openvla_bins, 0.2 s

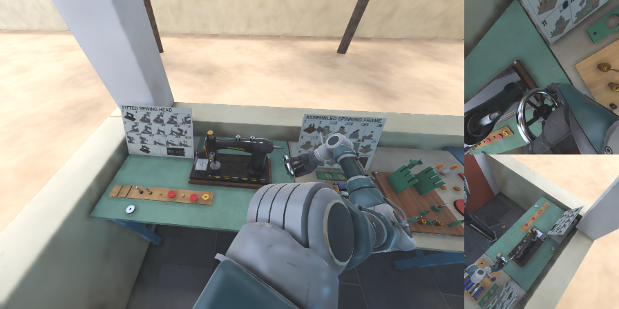R 262 54 762, -93 31 21, 33 41 85, 96, tips 14 -14 121, 22 115 118, 4 115 122, -13 112 119, -27 103 103. Base. Head -57 50. Camera 796, 0 -64 -77

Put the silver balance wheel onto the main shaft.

152 103 127 113 117 160 255 128 127 128 128 128 128 128 127 128 129 127 128 128 128 129 128 128 128 128 128
